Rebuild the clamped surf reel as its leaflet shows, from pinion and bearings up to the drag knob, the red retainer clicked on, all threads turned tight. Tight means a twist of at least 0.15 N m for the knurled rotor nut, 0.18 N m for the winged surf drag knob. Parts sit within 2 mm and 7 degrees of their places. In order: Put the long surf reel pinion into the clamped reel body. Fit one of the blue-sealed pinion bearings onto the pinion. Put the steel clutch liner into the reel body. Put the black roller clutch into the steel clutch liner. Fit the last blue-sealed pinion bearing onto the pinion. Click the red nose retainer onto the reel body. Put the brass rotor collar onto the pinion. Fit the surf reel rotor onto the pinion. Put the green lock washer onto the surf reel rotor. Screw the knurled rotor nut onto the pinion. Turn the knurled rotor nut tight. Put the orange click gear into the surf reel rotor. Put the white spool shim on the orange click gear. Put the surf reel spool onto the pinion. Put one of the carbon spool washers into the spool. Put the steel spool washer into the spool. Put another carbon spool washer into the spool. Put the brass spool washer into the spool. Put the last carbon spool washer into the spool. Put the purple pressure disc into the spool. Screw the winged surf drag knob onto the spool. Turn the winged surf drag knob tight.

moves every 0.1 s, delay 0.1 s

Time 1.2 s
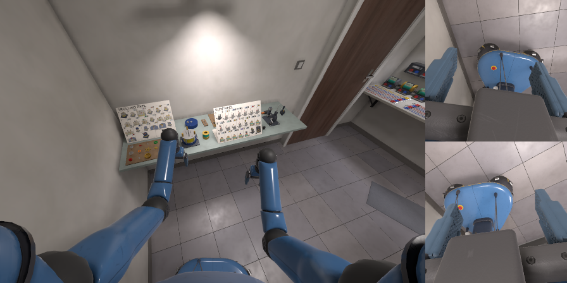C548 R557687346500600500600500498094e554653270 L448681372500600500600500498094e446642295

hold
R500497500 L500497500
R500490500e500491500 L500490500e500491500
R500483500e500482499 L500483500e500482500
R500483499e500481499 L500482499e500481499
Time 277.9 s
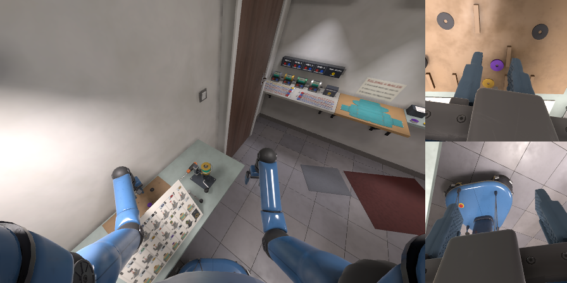C548 R557687346500600500600500498094e554653270 L385720342501600500569500572034e426650275

L464523473500491501500
L474523480500496500500
L485518489
L494512496500500501500
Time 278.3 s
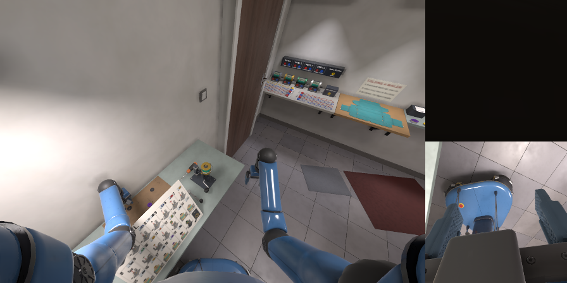C548 R557687346500600500600500498094e554653270 L370730331501600500560499580034e420649272

L499506499
hold
L500499500
hold
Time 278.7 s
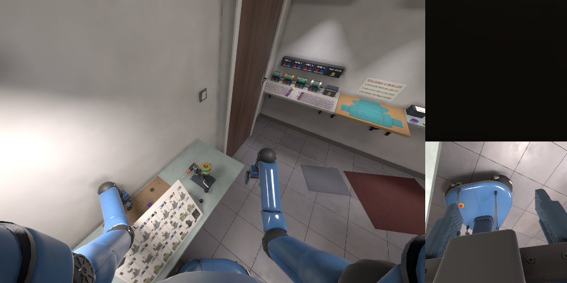C548 R557687346500600500600500498094e554653270 L369732331500600500560500580034e419649273

L500501500
L500504500
L500508500
L499513500
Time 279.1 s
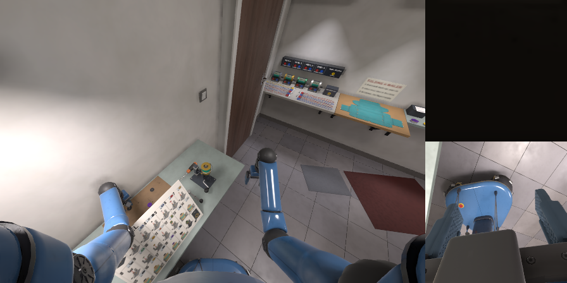C548 R557687346500600500600500498094e554653270 L369734331500600500560500580034e418649273

L499516500
L500513500
L500507500
L500503500
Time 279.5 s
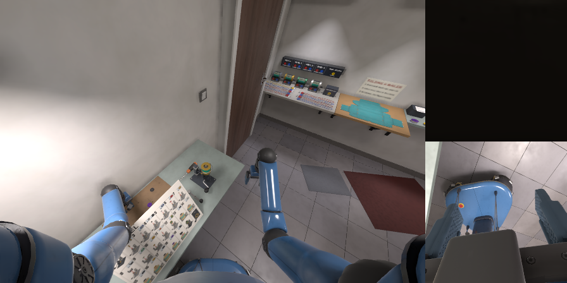C548 R557687346500600500600500498094e554653270 L369740331500600500560500580034e416647275

hold
hold
hold
L500501499499500500486
hold
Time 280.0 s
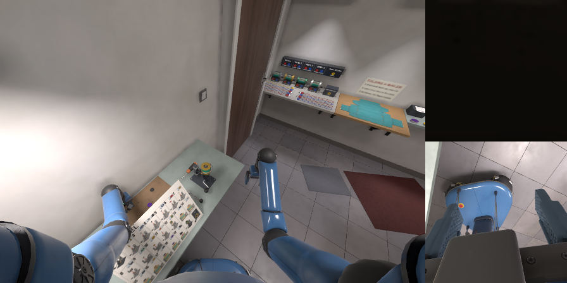C548 R557687346500600500600500498094e554653270 L369740331500600500560500580034e416647276

hold
hold
hold
hold
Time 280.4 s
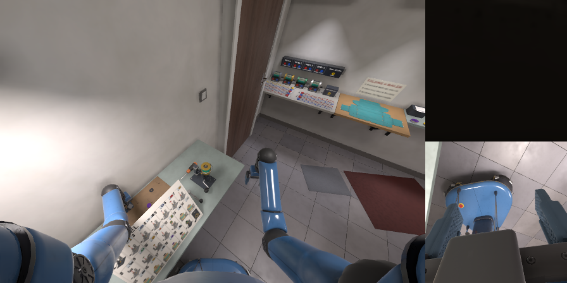C548 R557687346500600500600500498094e554653270 L369740331500600500560500580027e415646276

L500501499500500500500
hold
hold
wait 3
L501495499
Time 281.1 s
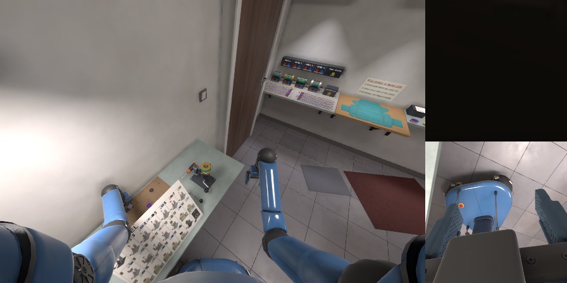C548 R557687346500600500600500498094e554653270 L369740331500600500560500580026e416646276

L502488499
L504475500
L508464503500502500500
L517458511500506499500
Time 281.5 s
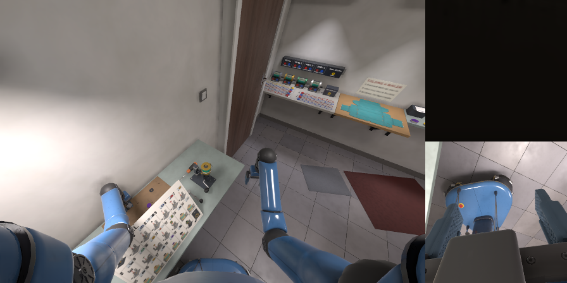C548 R558687346500600500600500498094e554653270 L370734330500600500560500580026e419649273

L526457521500510499500
L537464530500515500500
L544473535500518500500
L548478537499520499500
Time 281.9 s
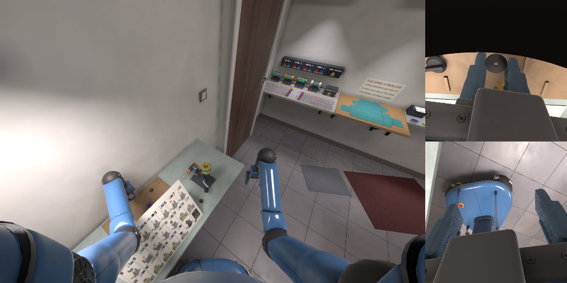C548 R557687346500600500600500498094e554653271 L381717339500600500571500570026e425651273

L551480536500520499500
L553481533500520500500
L553480530500520500500
L555480527500519499500
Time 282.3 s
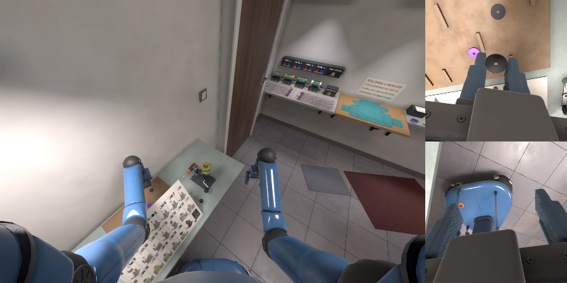C548 R557687346500600500600500498094e554653270 L403707354499600500589501545026e431649279

L556480524500519499500
L558481520500520499500
L558481517500520499500
L559481514500519499500
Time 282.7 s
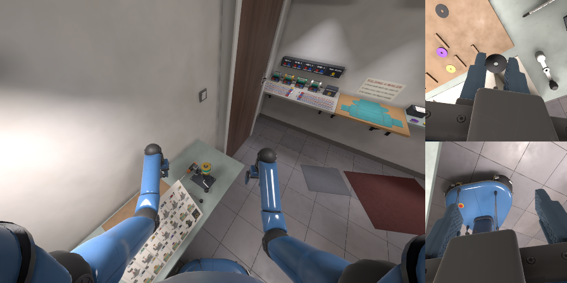C548 R557687346500600500600500498094e554653270 L429699365500600499599500516026e439646287

L560480512501519500500
L560481510500519500500
L561482510500519499500
L560487510500515499500
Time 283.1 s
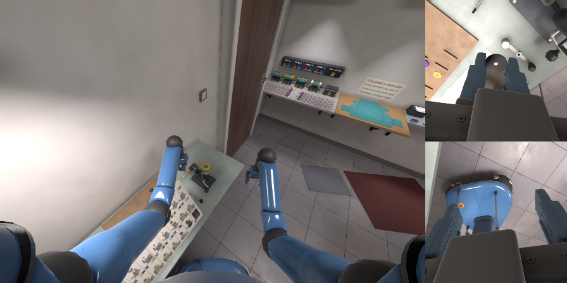C548 R557687346500600500600500498094e554653270 L455690371499600500599501486026e449643292

L558492509500510500500
L551497508500505500500
L540501507500502499500
L525504504
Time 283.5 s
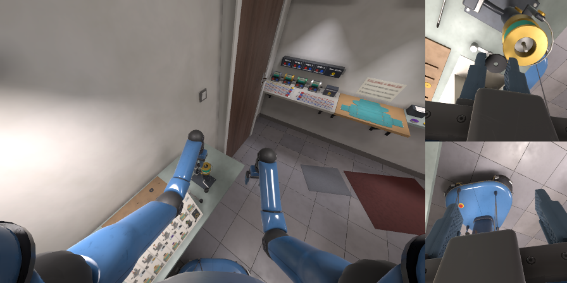C548 R557687346500600500600500498094e554653270 L481686375499600499595501470026e460637299

L513505502
L504504500
L500501500
hold
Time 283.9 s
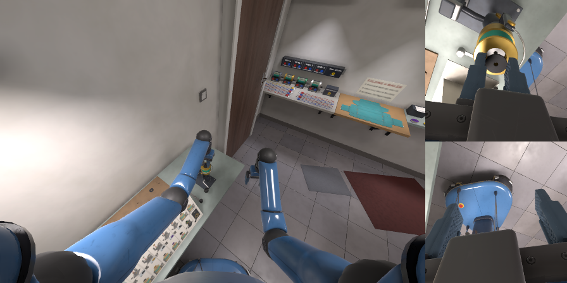C548 R557687346500600500600500498094e554653270 L488688376500600499595500469026e464634301

hold
L500500500
L500502500
L500503500
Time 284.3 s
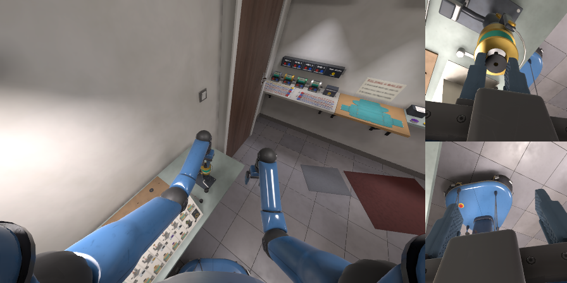C548 R557687346500600500600500498094e554653270 L488689376500600499595500469026e464634301

L500504500
L500505499
L500504499
L500505500
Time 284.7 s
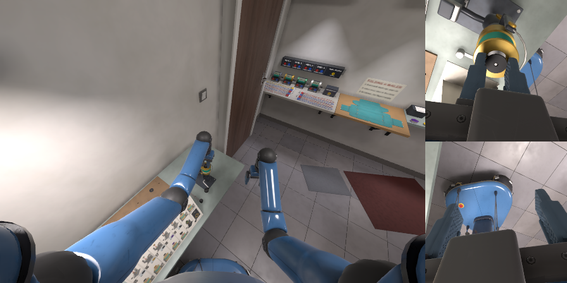C548 R557687346500600500600500498094e554653270 L488690376500600500595500469026e464634301

L500503500
hold
hold
hold
L500499500500500500510
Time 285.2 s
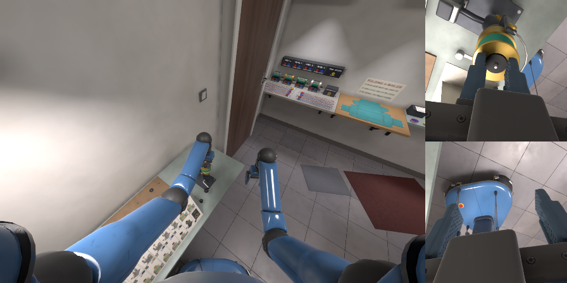C548 R557687346500600500600500498094e554653270 L488692376500600499595500469026e464634300

L500500500500500500508
L500500500
hold
hold
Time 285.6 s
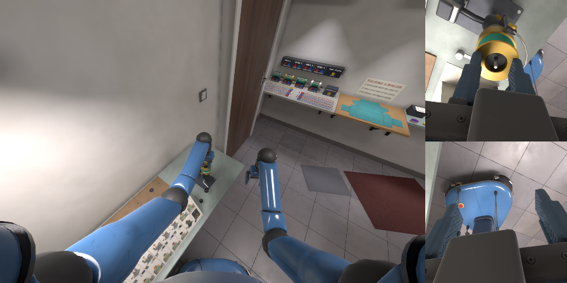C548 R557687346500600500600500498094e554653270 L488692376500600499595500469036e464634300

hold
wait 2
L500494500
L498488500
L492485502
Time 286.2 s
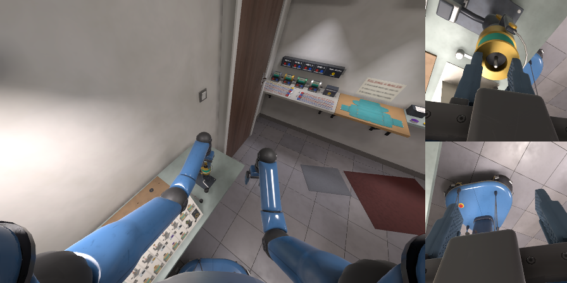C548 R557687346500600500600500498094e554653270 L488691376500600499595500469034e464634300

L483487504
L470495509500499500500
L459506512
L457521511
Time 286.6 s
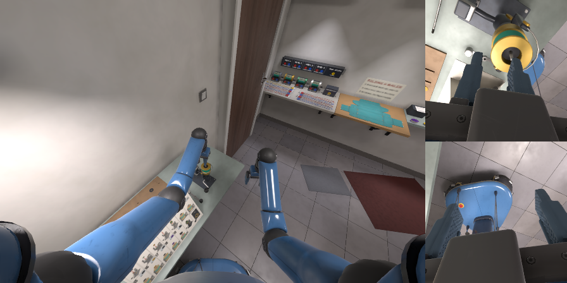C548 R557687346500600500600500498094e554653270 L480686379500600500595500470034e460634302

L459533509
L459541503501499501500
L460545497501498501500
L468543493
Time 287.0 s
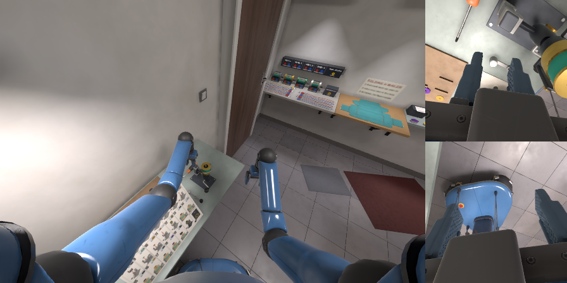C548 R557687346500600500600500498094e554653270 L462699382500600500596500471034e452634303

L479536494
L489526496
L496516499
L500507500
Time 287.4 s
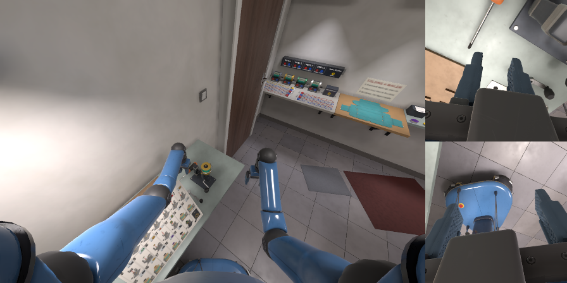C548 R557687346500600500600500498094e554653270 L451716380500600500596500472034e448634304

L500501500
hold
hold
B499501500
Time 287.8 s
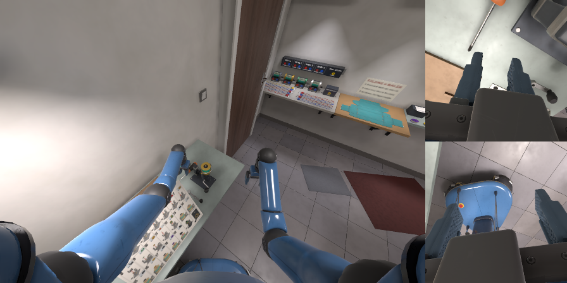C548 R557687346500600500600500498094e554653270 L451717380500600500596500472034e448634304

B494506500
B488513499
B482519499
B477524499
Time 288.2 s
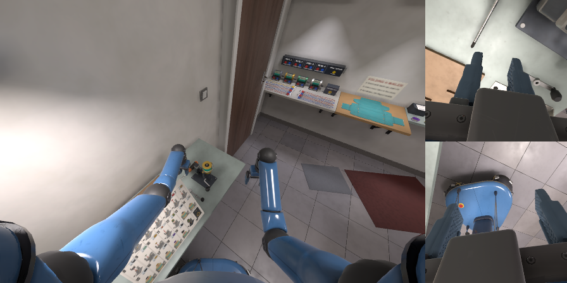C548 R557687345500600500600500498094e553653270 L450718379499600500596501472034e447634303

B473530499
B469534499
B467535499
B466536499
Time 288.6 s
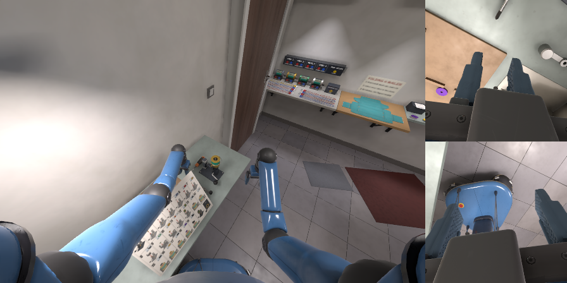C548 R557687346500600500600500498094e556653272 L451717380500600500596500472034e450634306

B466537499
L501500500 B466536498
B468534498
B471531499
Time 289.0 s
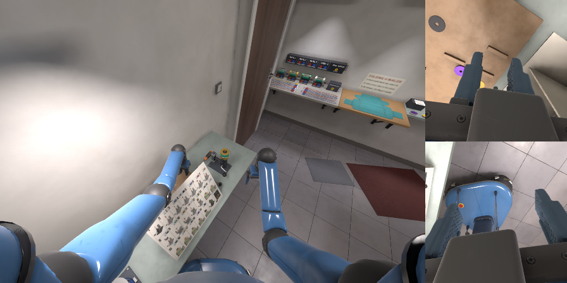C548 R557687346500600500600500498094e556653272 L451718380500600500596500472034e450634306

B475527500
B480522499
B485516499
B490510500
